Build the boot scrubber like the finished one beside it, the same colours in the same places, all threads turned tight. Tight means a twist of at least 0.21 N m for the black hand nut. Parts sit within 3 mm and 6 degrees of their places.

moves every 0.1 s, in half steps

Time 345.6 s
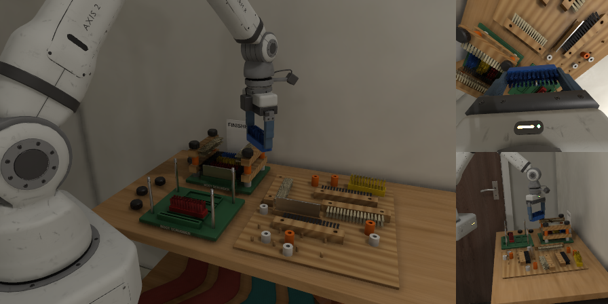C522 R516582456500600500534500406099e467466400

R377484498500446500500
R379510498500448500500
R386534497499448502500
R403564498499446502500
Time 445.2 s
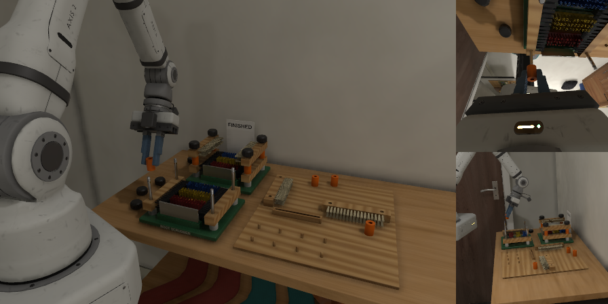C522 R447590440489587452597499476019e440466413

R492506477498500495500
R494506478498500495500
R497508488
R499508497
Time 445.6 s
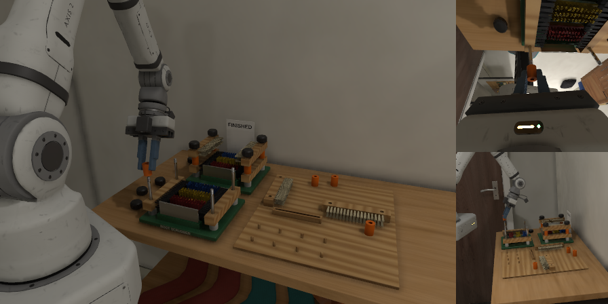C522 R446592436491587451597496476019e439465412

R500510500
R500512500
R498512499
R497512501
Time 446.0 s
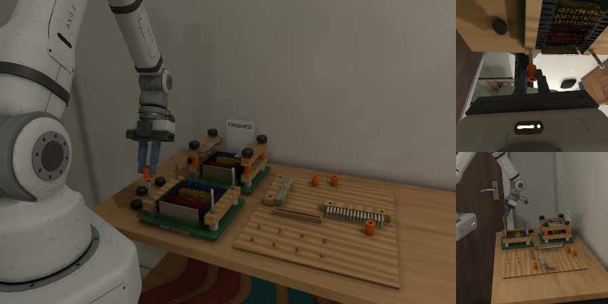C522 R446594436491587451597496476019e439466414

R497512501
R498514499
R498516499501500503500
R500520500502500505500
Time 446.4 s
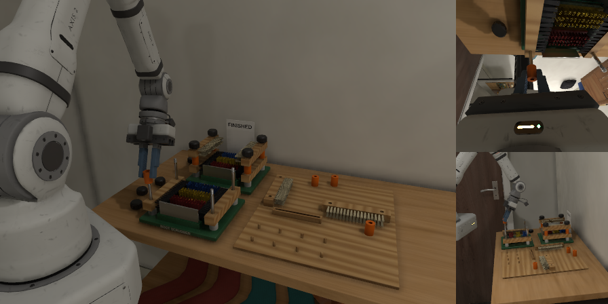C522 R446597436491587451597496476019e440468416

R500528500501500507500
R501536498502500505500
R502540501
R500538500
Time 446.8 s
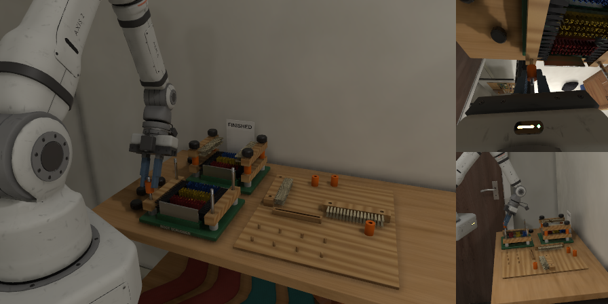C522 R446605436488587452597500476019e442472420

R500530500
R500520500
hold
R500502500
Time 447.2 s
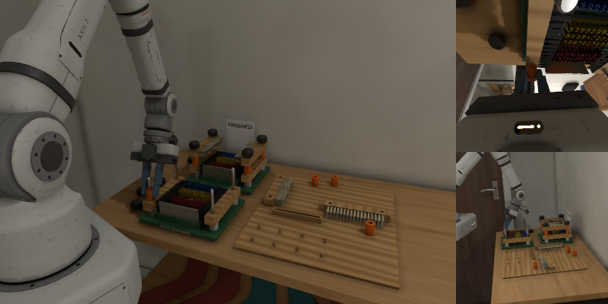C522 R446609436488587452597500476019e443475423

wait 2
R500500500500500500512
hold
R500498500
hold
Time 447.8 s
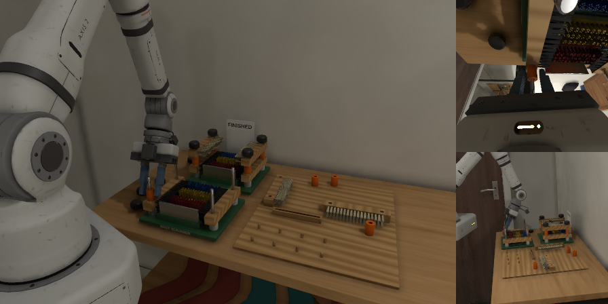C522 R446609436488587452597500476030e443475423

hold
R500500500
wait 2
R500478500
R500454500
R499424497
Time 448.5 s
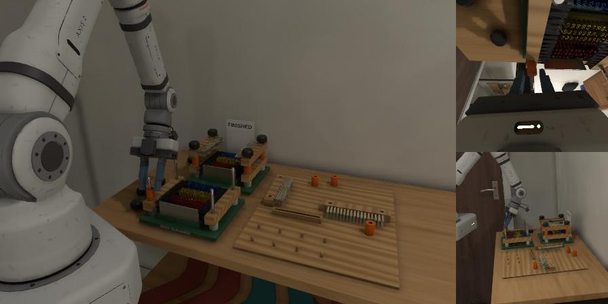C522 R446604436488587452597500476031e442472420

R503408499500500500504
R516418504500496500500
R535442510500488500500
R571468522498480499500
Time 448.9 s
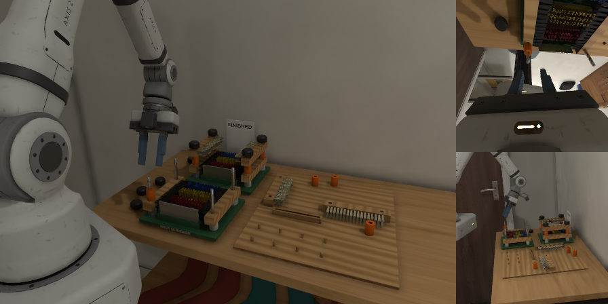C522 R450588437490587452598500480035e441463410

R602486531498474499500
R620498536498472499500
R625506538500470500500
R625514538500470500500
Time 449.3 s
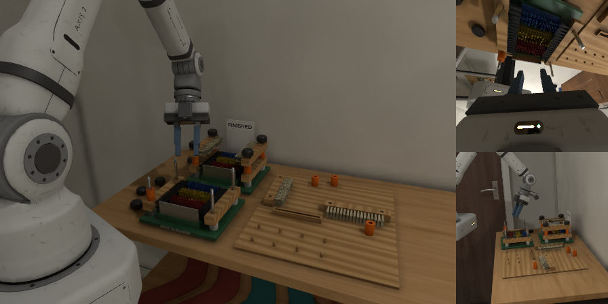C522 R474586445500587450600500500035e450468414

R625518538500470500500
R624520540501470498500
R624522540501470498500
R623526537501468498500
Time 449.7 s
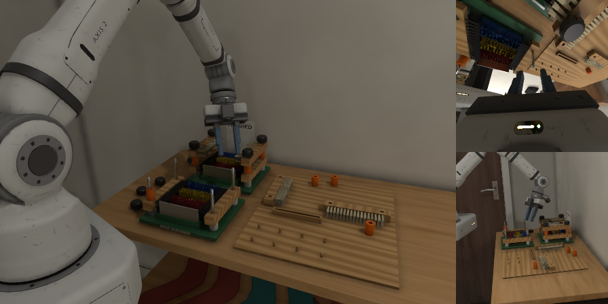C522 R500590454510587452598501522035e461478420

R622530539501468498500
R622532539501470498500
R621534538501470498500
R620536540501468498500
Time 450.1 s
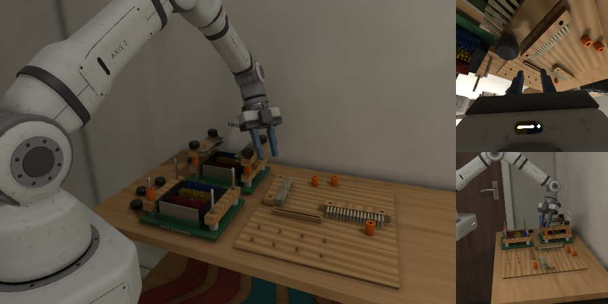C522 R523596461519587455591501540035e472492425

R618538539501468498500
R612544537501470498500
R605548534501472498500
R588546529501476498500
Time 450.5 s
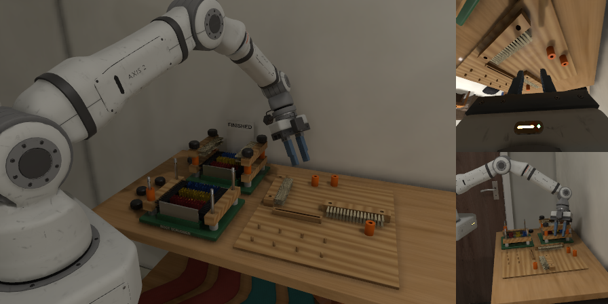C522 R551606470530587461579501562035e483510428

R566544524501480498500
R541538515501486498500
R522532509501490498500
R508518506
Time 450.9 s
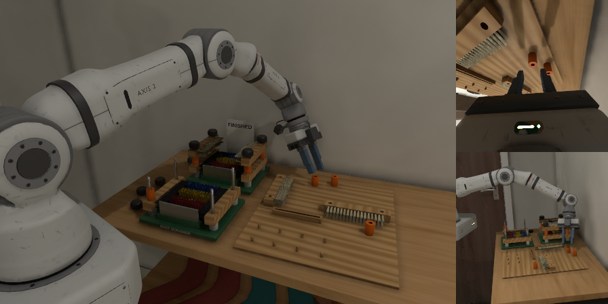C522 R561614474534587464572500570035e487523430

hold
hold
hold
R500512500
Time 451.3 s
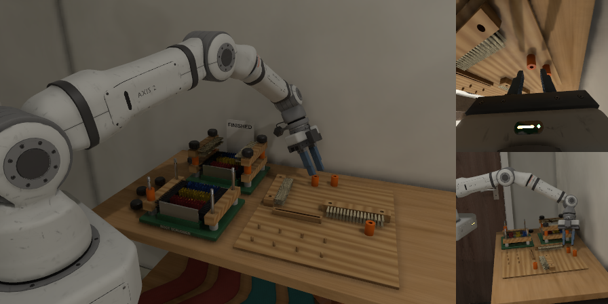C522 R561615474535587465571500570035e487524430

R501524498
R501528498
R500526500
R500520500
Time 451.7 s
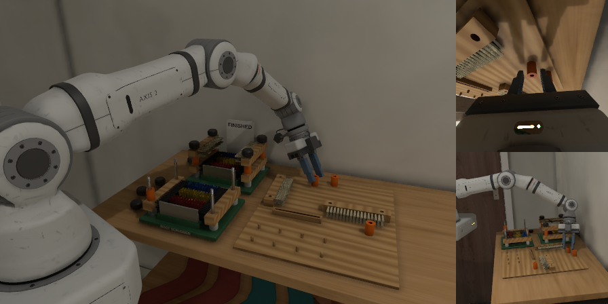C522 R561621474535587465571500570035e488528430

R500514500500500500465
R500508500
hold
R500498500500498500500
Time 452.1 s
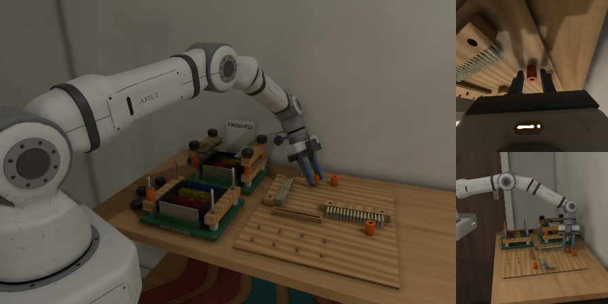C522 R561622474535587464571500570035e488529431

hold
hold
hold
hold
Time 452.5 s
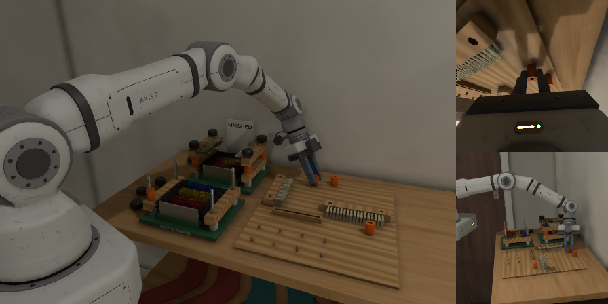C522 R561622474535587465571500571020e488529431

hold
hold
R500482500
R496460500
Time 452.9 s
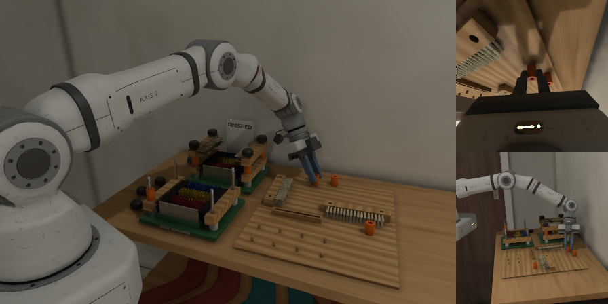C522 R561620474535587465571500571020e488528431

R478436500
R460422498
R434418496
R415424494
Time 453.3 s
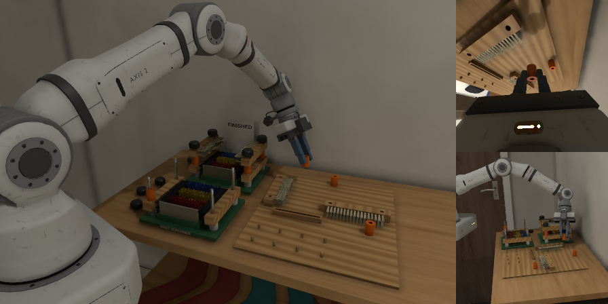C522 R551604474536587465570500571020e482511429

R403432493
R398440495
R393448496
R391452495
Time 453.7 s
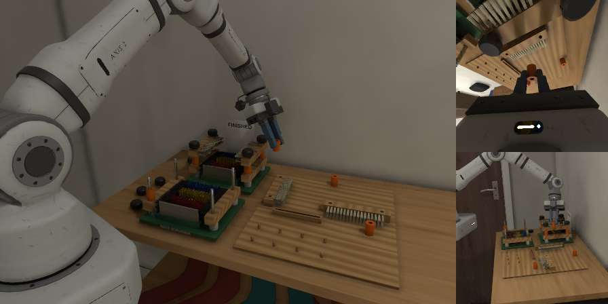C522 R528591472536587465570500571020e469491426

R389458494
R387462495
R385468494
R383472494
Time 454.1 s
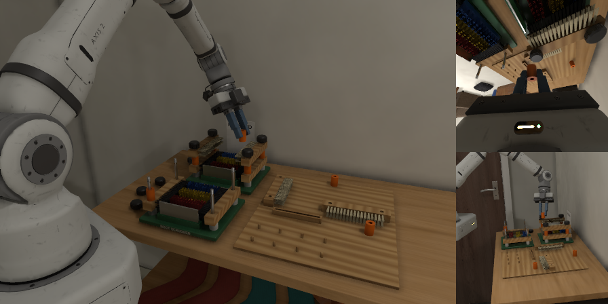C522 R504583471536587465570500571020e456478422

R383476494
R382480495
R382488495
R382498495
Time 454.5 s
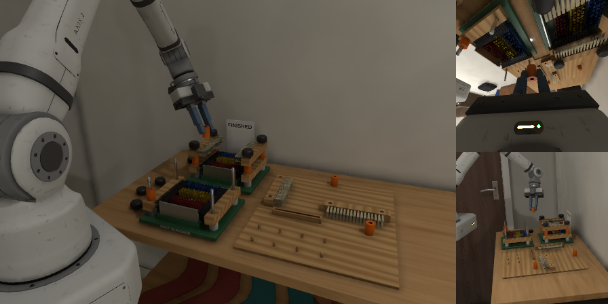C522 R479579469536586465570500571020e442471419

R387510495
R399520496
R423534497
R446542499
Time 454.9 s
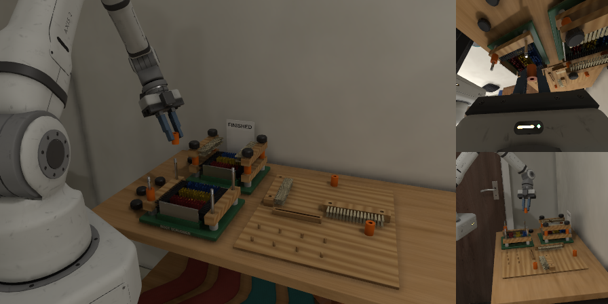C522 R459585468536586465570500571020e432470420

R470540498
R487532499
R496518500
hold
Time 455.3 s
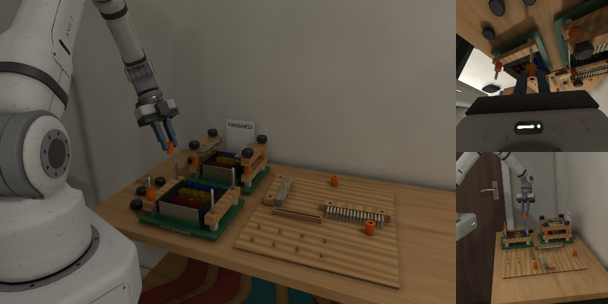C522 R456590468535587465571500571020e431473423

hold
hold
R513504486503498497500
R524508475507498494500
R519508480
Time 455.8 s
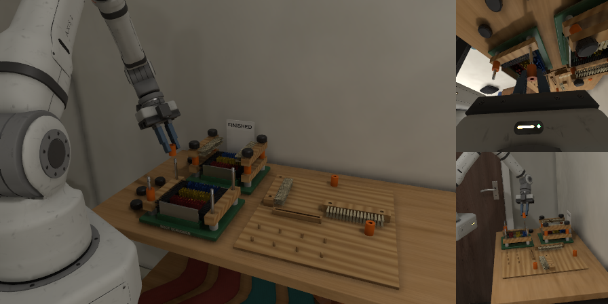C522 R459591465537587467570497571020e431472422

R507508494
R500512500
R500512500
R499512497
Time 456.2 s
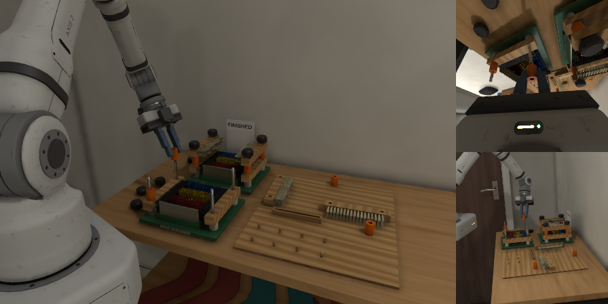C522 R460593465538587468570496571020e432472422

R499512497
R498514499
R498514499
R500516500499502502500
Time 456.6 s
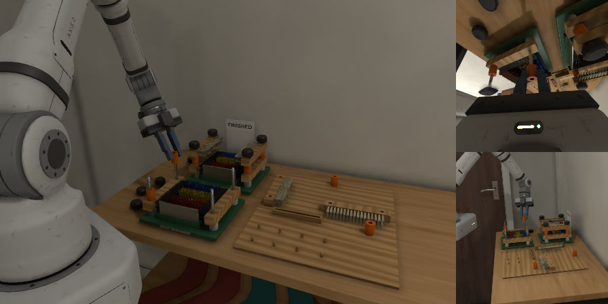C522 R460596465538587468570496571020e432474424

R500518500496500505500
R500528500496500505500
R502536501497500503500
R502540501
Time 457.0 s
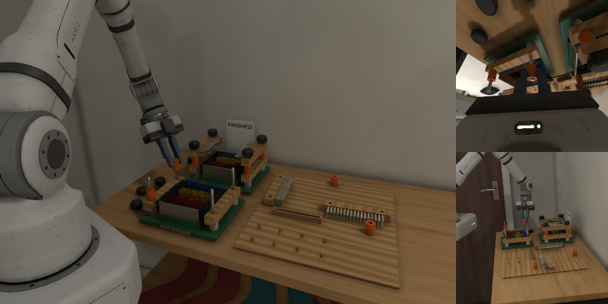C522 R460603465536587465570500571020e433478428

R500538500
R499530502
R499520502
R500508500
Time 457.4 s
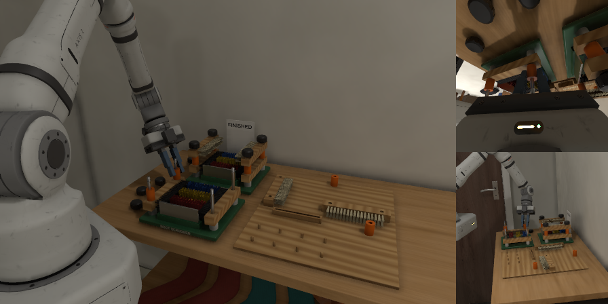C522 R460609465536587465570500571020e433482431

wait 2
R500500500500500500511
hold
R500498500
hold
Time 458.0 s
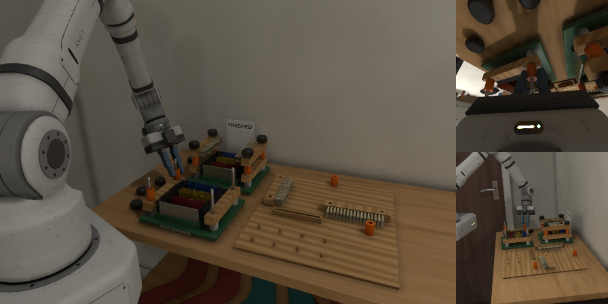C522 R460609465536587465570500571020e433482431

hold
hold
hold
hold
hold
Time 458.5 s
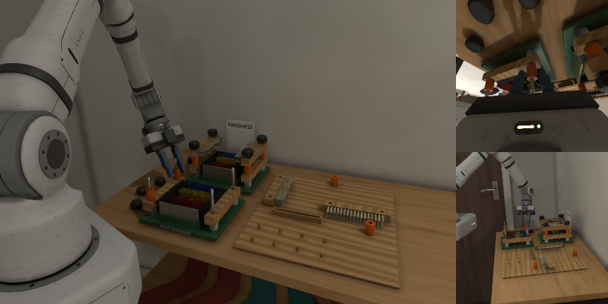C522 R460609465536587465570500571031e433482431

R500480500
R500454500
R499424497
R503408499500500500504
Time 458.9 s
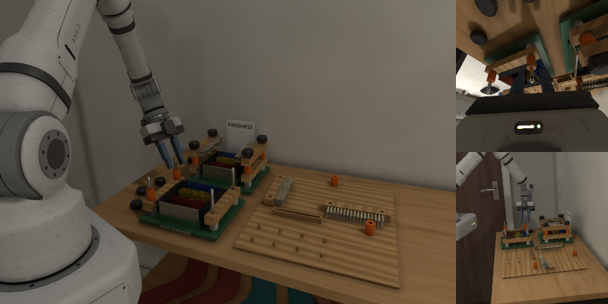C522 R460600465536587465570500571031e433477426

R517422501
R540448502
R578470505500498500500
R610482508500496500500
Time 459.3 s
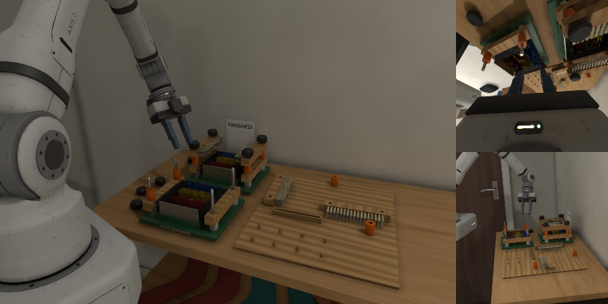C522 R469587466536587466570500572035e437471420

R625492508
R625500508500496500500
R627504508
R627506508501496498500
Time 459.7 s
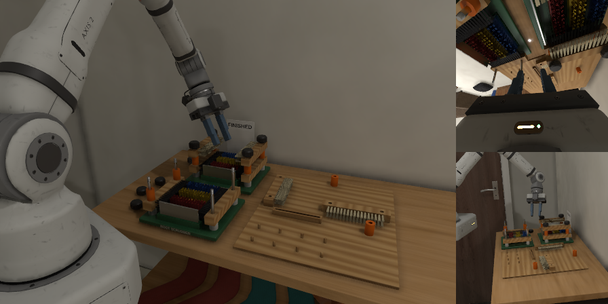C522 R492586467536587466568500573035e450475421

R627510508499496497500
R625514508499496497500
R624518510501496498500
R624520510501496498500
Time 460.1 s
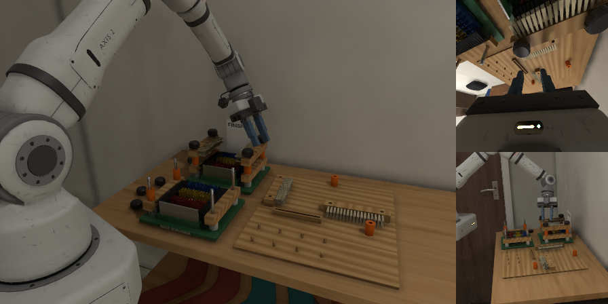C522 R520589469537587467566501575035e464484423

R624524510501496498500
R622528509500496500500
R622534509500496500500
R620540510501496498500
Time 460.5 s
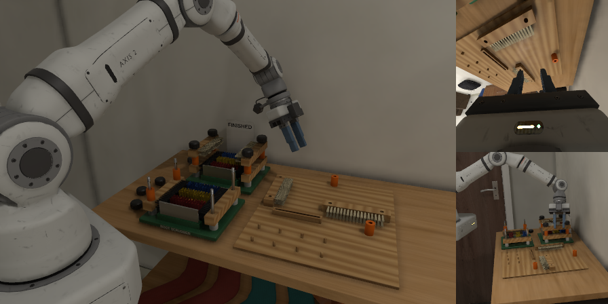C522 R547594471537587467565501576035e479499425

R612548508501496498500
R601554508501494498500
R578558505
R554558506
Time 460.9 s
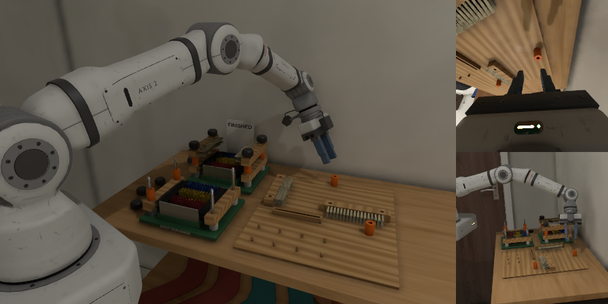C522 R572606473538587469562501578035e491522427

R529550504501498498500
R512538503
R504518502
hold
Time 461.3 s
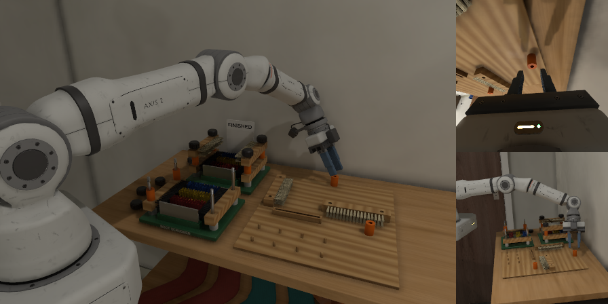C522 R576615474539587469562501579035e493533427

hold
hold
R499500502
R499502502
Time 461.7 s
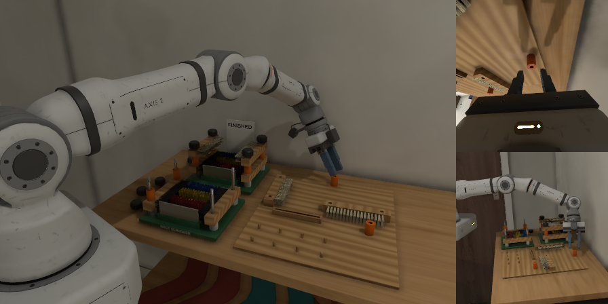C522 R576615474539587469562500579035e493533427

R500512500
R500522500
R500528500500502500500
R500528500
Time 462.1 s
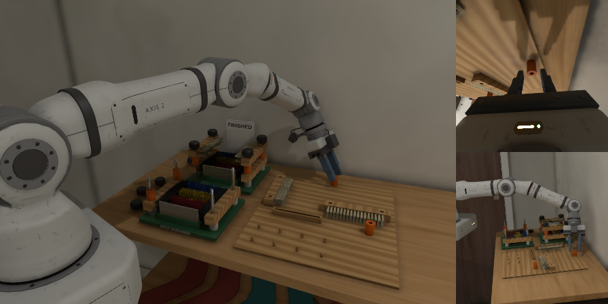C522 R576619474539587469562500578035e493537428

R500520500
R499514497500500500465
R500506500500498500500
hold
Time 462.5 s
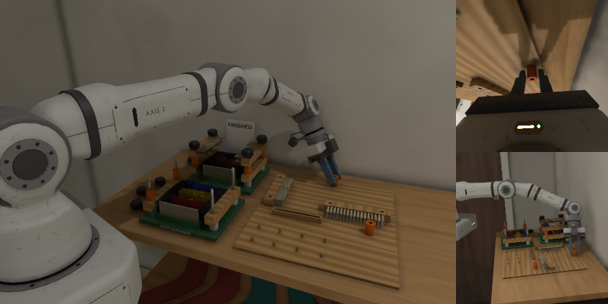C522 R576622474539587469562500579026e493540428

hold
hold
hold
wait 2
R496482498
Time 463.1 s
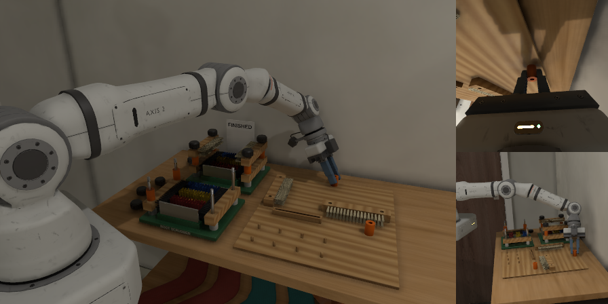C522 R576622474539587469562500579019e493540428

R489462495
R461450490502498501500
R432448482
R407446473500498500500
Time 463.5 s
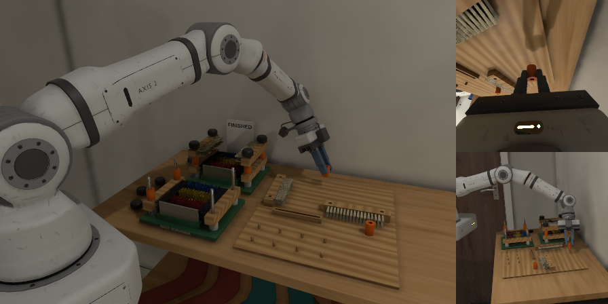C522 R565611471540587471560499580019e490520427

R394450468
R388452467
R386454467499500502500
R386458467499498502500
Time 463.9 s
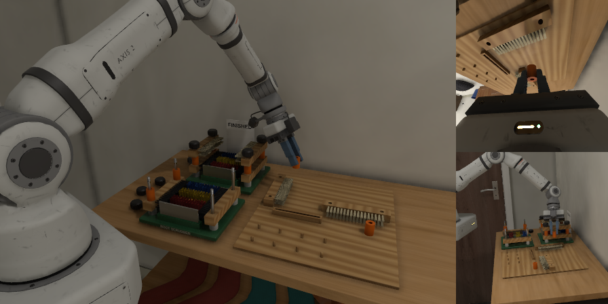C522 R544602465540587471560499580019e477494423

R386460467
R384462466
R386464467497500501500
R390468468497498501500
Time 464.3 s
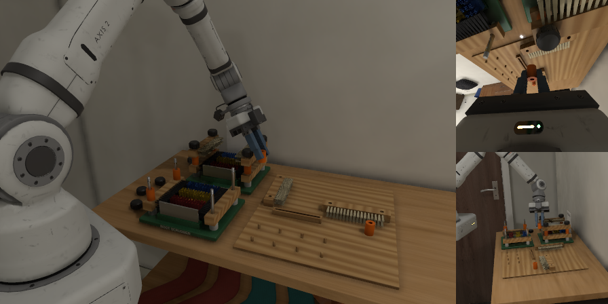C522 R517593456541587471558499581019e463477417

R395474470
R409482474
R428490480499500502500
R452500486
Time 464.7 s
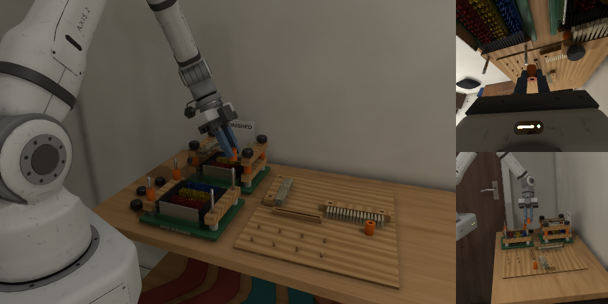C522 R500589451541587471558500582019e451468412

R469506491
R486506496
hold
R500500500
hold
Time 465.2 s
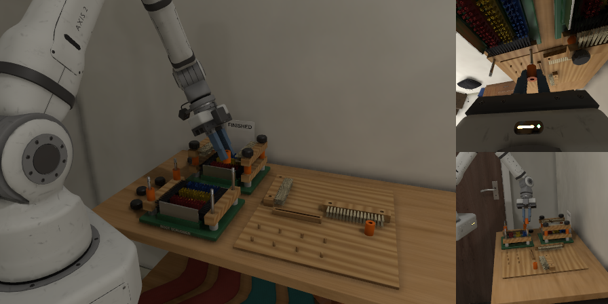C522 R496590450540587471558500582019e450467412

R501500498
R514506488503500497500
R526510481507500494500
R522510485506500496500
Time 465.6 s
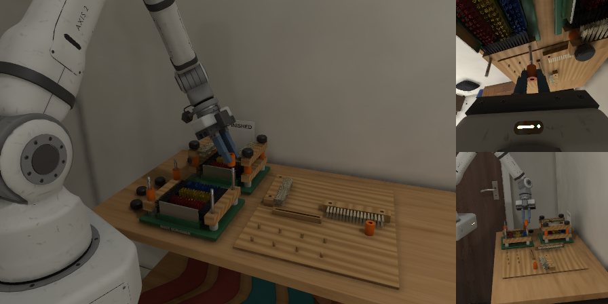C522 R499592448542587473558497582019e451467411

R507508494
R500510500
R500512500
R500512500
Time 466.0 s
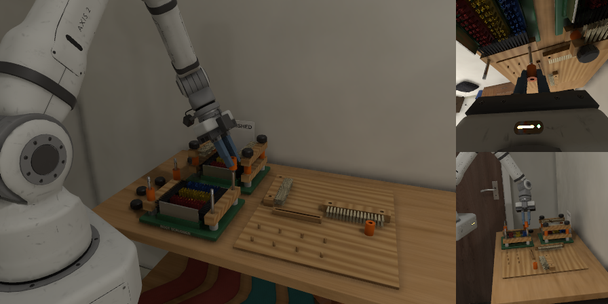C522 R500594447543587474558496582019e452468412

R498512499
R496512498
R499514497
R500516500497500503500
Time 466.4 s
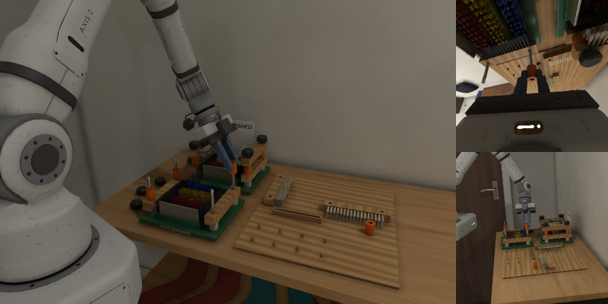C522 R500597447543587474558496582019e453469413

R500520500494500504500
R502528501
R502536501497500501500
R500538500499500502500
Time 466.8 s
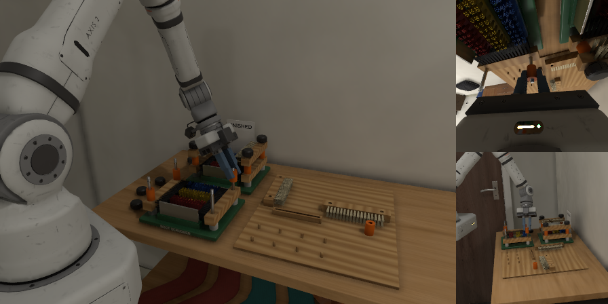C522 R500604447541587471558500582019e455474418

R500538500
R500528500
R500520500
hold
